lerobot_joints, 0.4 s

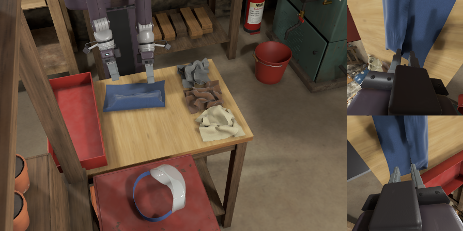R joints -23 21 68 89 12 -25 -72, 392 -71 879, 42 8 -90, 90 -14 41, 31. L joints -23 19 88 63 -156 24 79, 429 71 855, 53 -5 -84, -83 15 -54, 23. Torso joints 813. Base. Camera 1568 -89 1874, -66 15 -74, 25 97 -3
{"right_j1.pos": -22.6, "right_j2.pos": 21.2, "right_j3.pos": 68.5, "right_j4.pos": 89.3, "right_j5.pos": 11.8, "right_j6.pos": -24.6, "right_j7.pos": -72.1, "right_grip.pos": 33, "left_j1.pos": -23.2, "left_j2.pos": 19.2, "left_j3.pos": 88.3, "left_j4.pos": 63.4, "left_j5.pos": -156.2, "left_j6.pos": 24.0, "left_j7.pos": 79.0, "left_grip.pos": 25, "t1.pos": 813.4, "forward.pos": 0.0, "left.pos": 0.0, "turn_left.pos": 0.0}

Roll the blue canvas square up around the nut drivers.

{"right_j1.pos": -21.2, "right_j2.pos": 24.1, "right_j3.pos": 63.1, "right_j4.pos": 85.7, "right_j5.pos": 6.7, "right_j6.pos": -7.7, "right_j7.pos": -67.4, "right_grip.pos": 33, "left_j1.pos": -23.2, "left_j2.pos": 27.8, "left_j3.pos": 65.4, "left_j4.pos": 77.5, "left_j5.pos": -133.5, "left_j6.pos": 11.6, "left_j7.pos": 56.5, "left_grip.pos": 29, "t1.pos": 813.3, "forward.pos": 0.0, "left.pos": 0.0, "turn_left.pos": 0.0}
